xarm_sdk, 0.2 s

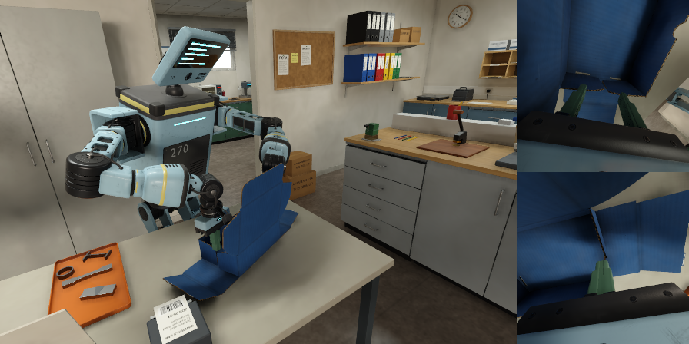R 448 -244 82, 1 -1 -100, -2 -100 1, 0. L 476 3 97, -23 1 -97, -97 2 23, 59. Base. Camera 989 -764 607, -53 77 -35, 83 55 -5
right.set_servo_cartesian([448.5, -243.7, 82.4, 179.7, -0.4, -1.0])
right.set_gripper_position(0)
left.set_servo_cartesian([476.0, 2.5, 96.8, 166.6, 0.2, -91.0])
left.set_gripper_position(452)
base.move(0.0, 0.0, 0.0)

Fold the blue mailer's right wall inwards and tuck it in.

right.set_servo_cartesian([449.4, -243.3, 78.3, 179.8, -0.2, -0.8])
left.set_servo_cartesian([470.5, 4.1, 81.1, 174.5, 0.0, -90.5])
left.set_gripper_position(457)
